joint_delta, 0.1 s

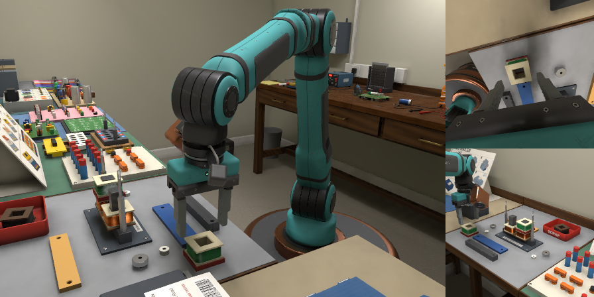R joints -16 14 90 -4 78 123, 760 183 70, -2 -7 -100, 96 -28 0, 69. Base. Camera 1139 605 390, -68 -67 -31, -70 71 1

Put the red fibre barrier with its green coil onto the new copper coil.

R500503516500482501500 B500500500
